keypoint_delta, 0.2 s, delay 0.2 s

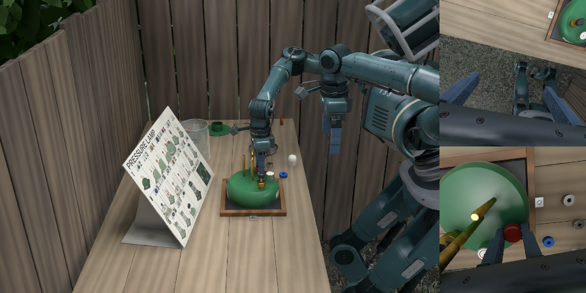R 102 791 1402, 0 100 1, -7 -1 100, 29. L 259 550 1108, 0 100 0, 3 0 100, 110. Base. Camera 881, -2 45 89, 100 4 0

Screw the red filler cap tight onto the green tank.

R500500500511500492488500508 L500500500 B500500500
